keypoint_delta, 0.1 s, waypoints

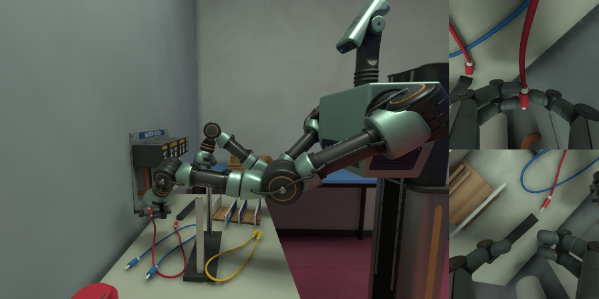R -117 261 885, -29 96 -5, -75 -26 -61, 31, tips 0 -25 129, 12 24 130, -12 24 130. L -262 325 733, -43 77 48, -85 -16 -50, 8, tips 0 14 130, 12 -10 130, -12 -12 131. Base. Camera 408, 0 13 99, 100 1 0

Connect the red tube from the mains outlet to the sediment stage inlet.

R471535473507501495506504511t500501500i500500500m500500500 L498498495507502505493499497t500490494i500507496m500510495 B500500500
